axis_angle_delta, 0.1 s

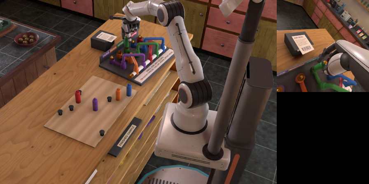R 523 -613 120, 0 -1 -100, 26 -97 1, 0, tips 2 52 176, 39 81 178, 9 63 98, -14 59 88, -31 58 79. Base. Camera 84 1125 1234, 15 -74 -65, -97 -23 5

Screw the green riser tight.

position: 0.0 0.0 0.0; thumb: 0.9 0.6 0.0; index: -0.4 -0.7 -0.2; middle: 0.0 0.0 0.0; ring: 0.0 0.0 0.0; little: 0.1 0.0 -0.1
base: 0.0 0.0 0.0
